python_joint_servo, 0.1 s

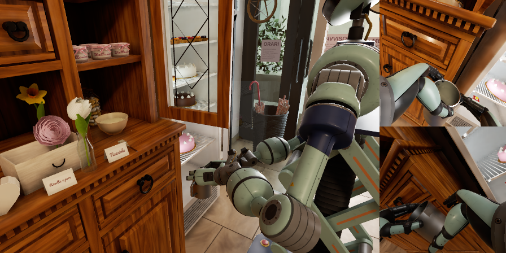R joints 14 8 -53 79 12 -5 83, 471 156 687, 5 95 -30, 100 -5 -1, 96, tips 15 -12 123, 21 106 124, 4 106 125, -13 107 122. L joints 1 54 -44 120 -21 -43 137, 469 207 731, 48 -62 -62, -79 -61 0, 69, tips 15 -6 124, 24 -89 126, 6 -90 125, -10 -43 55. Torso joints 354. Camera 22 911 1296, 54 -75 -38, -82 -57 -3
right.servo_j([0.236, 0.147, -0.919, 1.387, 0.204, -0.089, 1.455])
right.gripper.move(0.096)
right.move_thumb(0.015, -0.012, 0.123)
right.move_index(0.021, 0.106, 0.124)
right.move_middle(0.004, 0.106, 0.125)
right.move_ring(-0.013, 0.107, 0.122)
left.servo_j([0.020, 0.943, -0.762, 2.093, -0.360, -0.750, 2.400])
left.gripper.move(0.069)
left.move_thumb(0.015, -0.006, 0.124)
left.move_index(0.024, -0.089, 0.126)
left.move_middle(0.006, -0.090, 0.125)
left.move_ring(-0.010, -0.043, 0.055)
torso.move(0.354)

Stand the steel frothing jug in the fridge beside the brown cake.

left.servo_j([0.032, 0.893, -0.781, 2.100, -0.367, -0.791, 2.365])
left.gripper.move(0.054)
left.move_thumb(0.017, -0.034, 0.121)
left.move_index(0.023, -0.076, 0.125)
left.move_middle(0.006, -0.077, 0.123)
